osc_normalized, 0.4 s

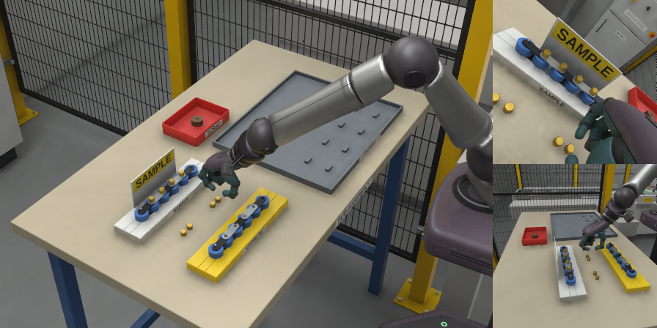R 618 241 40, -1 0 -100, 100 -8 -1, 11, tips 18 28 106, 17 66 108, 7 43 74, -10 40 66, -21 39 60. Camera -27 1287 1125, 37 -68 -63, -88 -48 0

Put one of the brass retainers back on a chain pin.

[0.033, -0.038, -0.196, 0.000, 0.000, 0.000, 0.77, 0.000, 0.000, 0.000, 0.000, 0.000, 0.000, 0.000, 0.000, 0.000, 0.000, 0.000, 0.000, 0.000, 0.000, 0.000]
